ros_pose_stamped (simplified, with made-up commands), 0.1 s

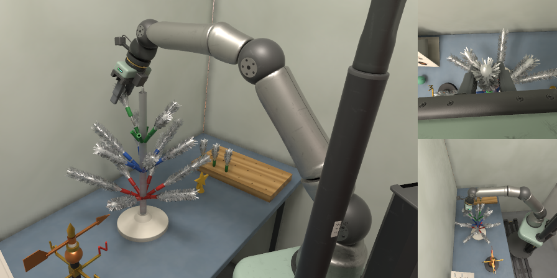R 601 407 390, 21 38 -90, 65 -74 -16, 30. Base. Camera -441 520 787, 83 -33 -45, -33 -94 8
pose: {position: {x: 0.6012, y: 0.4073, z: 0.3903}, orientation: {x: -0.918, y: -0.330, z: -0.167, w: 0.146}}
gripper: {position: 0.0301}
base: {forward: 0.0000, left: 0.0000, turn_left: 0.000}

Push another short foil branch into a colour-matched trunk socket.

pose: {position: {x: 0.5994, y: 0.4061, z: 0.3883}, orientation: {x: -0.918, y: -0.330, z: -0.167, w: 0.146}}
gripper: {position: 0.0273}
